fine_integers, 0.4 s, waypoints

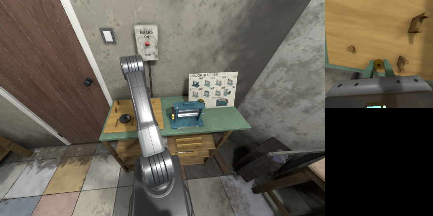R 702 87 25, 0 0 -100, -28 96 0, 28. Base. Head -5 44. Camera -86 -7 684, 71 -7 -70, -9 -100 0
70167,8672,2508,-4443,31074,-11,2803,0,0,0,-922,7755

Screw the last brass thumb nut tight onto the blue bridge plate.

70061,8627,3704,-4444,31086,-17,0,-2,-1,-1,-919,7755
